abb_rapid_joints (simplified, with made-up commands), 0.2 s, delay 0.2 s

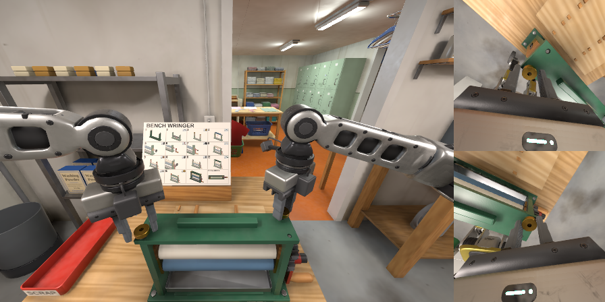R joints 92 56 -74 121 100 -104 -137, 359 -212 259, 0 0 -100, 40 -92 0, 29. L joints 119 33 -107 112 112 -81 89, 380 101 259, 0 0 -100, 28 -96 0, 37. Torso joints 470. Base. Head -13 25. Camera 130 -21 536, 88 -21 -42, -23 -97 0
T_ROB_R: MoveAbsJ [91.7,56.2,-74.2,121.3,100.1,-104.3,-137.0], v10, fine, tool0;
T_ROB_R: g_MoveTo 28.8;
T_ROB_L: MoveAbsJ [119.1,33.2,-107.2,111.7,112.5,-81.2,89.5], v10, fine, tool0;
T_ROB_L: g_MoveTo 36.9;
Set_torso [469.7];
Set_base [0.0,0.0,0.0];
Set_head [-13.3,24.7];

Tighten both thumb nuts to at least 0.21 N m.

T_ROB_R: MoveAbsJ [92.2,56.8,-74.7,121.5,100.4,-103.8,-109.5], v20, fine, tool0;
T_ROB_R: g_MoveTo 0.0;
T_ROB_L: MoveAbsJ [124.3,31.7,-113.0,111.8,115.9,-77.0,134.7], v150, fine, tool0;
T_ROB_L: g_MoveTo 0.0;
